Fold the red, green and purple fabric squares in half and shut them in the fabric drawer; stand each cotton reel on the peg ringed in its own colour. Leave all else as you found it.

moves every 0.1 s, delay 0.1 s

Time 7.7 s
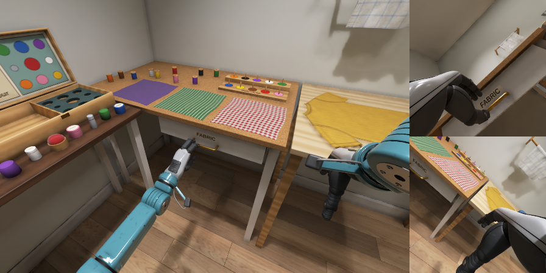C538 R564579306500600500547500588096t515488623i521606624m504606625e599569243 L490614375542534584485594470034t515478624i521429625m504429625e434615264 E528537

L501501502
L504502506
L507503512
L510505516
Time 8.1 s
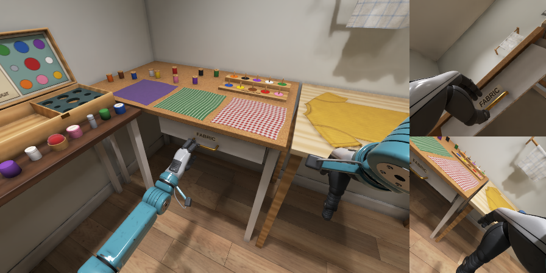C538 R564579306500600500547500588096t515488623i521606624m504606625e599569243 L491615377542534584485594470034t515478624i521429625m504429625e436614267 E528537

L511506518
L512506519
L510505517
L508504513
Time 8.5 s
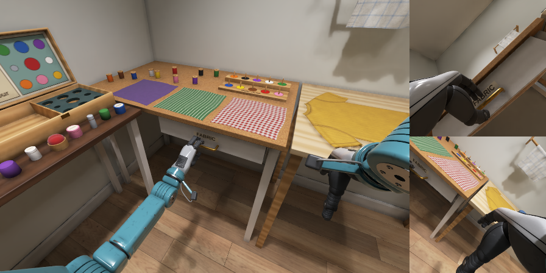C538 R564579306500600500547500588096t515488623i521606624m504606625e599569243 L496617385542534584485594470034t515478624i521429625m504429625e441612275 E528537

L505502507
L502501503
hold
L500500500
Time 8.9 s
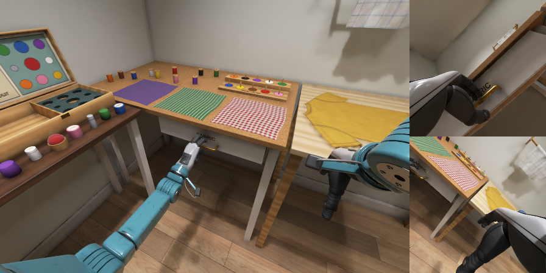C538 R564579306500600500547500588096t515488623i521606624m504606625e599569243 L498618387542534584485594470034t515478624i521429625m504429625e443611277 E528537

Li500501500
Lt500495500i500505500m500505500
hold
Li500505500m500505500
Lt500496500i500505500m500505500
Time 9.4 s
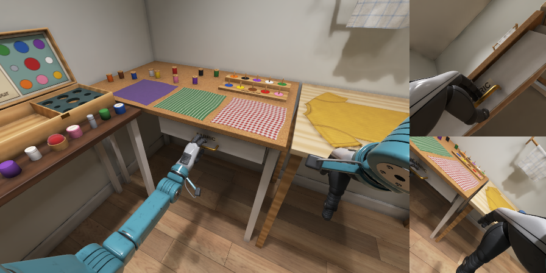C538 R564579306500600500547500588096t515488623i521606624m504606625e599569243 L498618387542534584485594470026t515474624i521433625m504433625e443611277 E528537

Lt500497500i500505500m500505500
Lt500497500i500505500m500505500
Lt500496500i500505500m500505500
Li500505500m500505500
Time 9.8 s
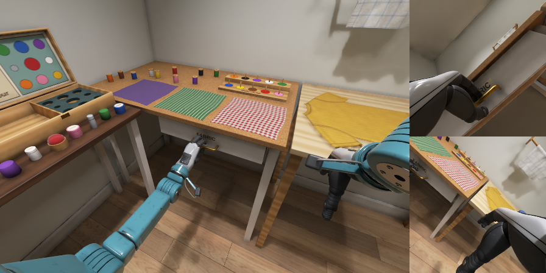C538 R564579306500600500547500588096t515488623i521606624m504606625e599569243 L498618387542534584485594470017t516471624i521439626m504438625e443611277 E528537

Lt500496500i500506500m500505500
Lt500496500i500506500m500505500
Lt499496500i500506500m500505500
Lt499496500m500505500
